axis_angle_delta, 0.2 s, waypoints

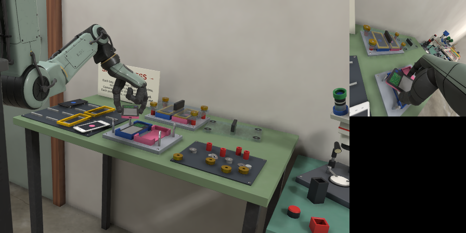R 503 -83 93, 0 0 -100, 43 -90 0, 34, tips 19 19 149, 19 91 150, 8 53 76, -14 52 67. Camera -491 -542 431, 91 27 -31, 31 -95 8

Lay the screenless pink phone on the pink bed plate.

position: -0.7 -6.8 0.0; rotation: -0.02 0.02 -1.00 25.2; gripper: 1.9; thumb: 0.0 1.2 -0.1; index: 0.1 -1.1 -0.1; middle: 0.0 0.0 0.0; ring: 0.0 -0.1 0.1
